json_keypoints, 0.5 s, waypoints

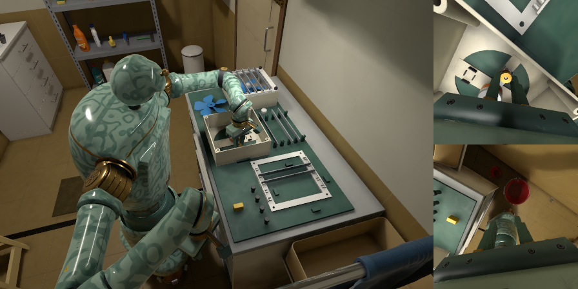R 390 -339 996, 0 0 -100, -41 -91 0, 38. L 451 162 876, 0 1 -100, -69 -73 -1, 23. Base. Camera 488 -575 1659, -12 67 -73, 99 14 -4
{"right": {"points": [389.9, -338.7, 1115.6, 402.1, -312.8, 995.5, 378.6, -365.6, 995.6]}, "left": {"points": [450.6, 160.9, 996.5, 436.3, 146.8, 876.3, 465.5, 177.8, 876.7]}, "base": [0.0, 0.0, 0.000]}

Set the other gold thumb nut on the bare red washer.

{"right": {"points": [390.1, -339.0, 1115.5, 402.3, -313.1, 995.4, 378.8, -365.9, 995.5]}, "left": {"points": [452.1, 160.7, 995.9, 434.2, 164.7, 875.8, 471.5, 156.4, 876.1]}}
